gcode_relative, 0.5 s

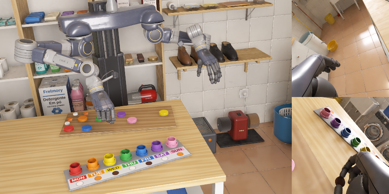R 501 -253 48, -1 0 -100, 100 3 -1, 8, tips 18 29 107, 18 61 109, 7 43 64, -9 41 57, -21 41 52. L 463 279 112, 0 0 -100, -100 1 0, 96, tips 15 12 123, 21 -106 124, 4 -106 125, -13 -107 122, -28 -104 102. Base. Camera 1666 -649 691, -82 41 -40, 47 88 -7

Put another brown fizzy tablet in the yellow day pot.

T1 G91 G1 X103.9 Y-43.1 Z0.3 A-0.2 B-0.2 C-3.5 S0.0
T1 M100 (middle) 0.0 1.0 -0.5
T1 M100 (ring) -1.0 0.7 -0.7
T1 M100 (little) -0.3 0.9 -0.6
